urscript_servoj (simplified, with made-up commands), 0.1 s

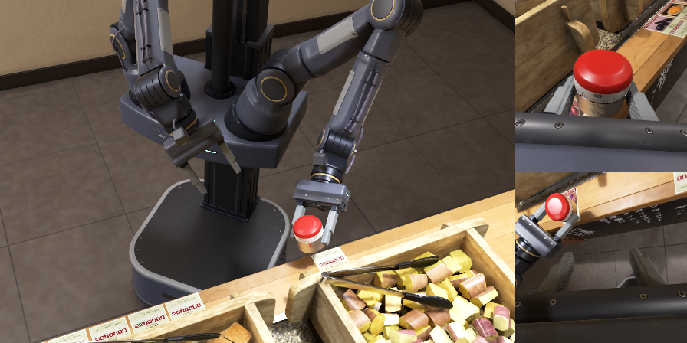R joints -58 46 -31 82 45 52 153, 448 197 196, 4 61 -79, 61 -64 -46, 71. L joints 87 23 44 135 -38 -37 144, 428 403 86, 91 6 -42, -7 -95 -29, 61. Torso joints 463. Camera 1330 550 1135, -69 -21 -69, -35 93 7
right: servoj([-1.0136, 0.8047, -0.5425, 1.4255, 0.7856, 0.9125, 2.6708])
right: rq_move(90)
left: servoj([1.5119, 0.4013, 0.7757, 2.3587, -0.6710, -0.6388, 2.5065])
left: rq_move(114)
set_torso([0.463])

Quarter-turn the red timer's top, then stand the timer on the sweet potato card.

left: servoj([1.5489, 0.4368, 0.7565, 2.3762, -0.5992, -0.7325, 2.5309])
left: rq_move(150)
